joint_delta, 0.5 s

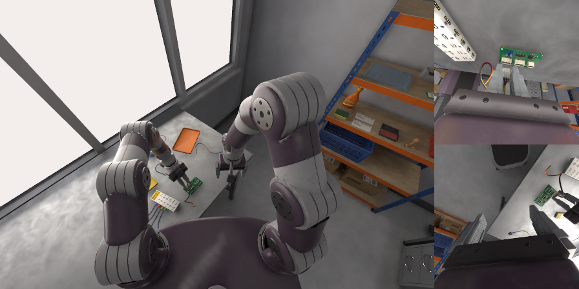R joints -21 21 9 128 0 21 21, 341 -82 1071, 0 0 -100, 0 100 0, 94. L joints 4 60 28 75 -151 -46 15, 392 135 880, -36 -37 -85, 71 -71 1, 20. Torso joints 845. Base. Camera 17 -4 1713, 60 -4 -80, -7 -100 0

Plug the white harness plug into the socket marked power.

L500513511497525519493480 B500500500
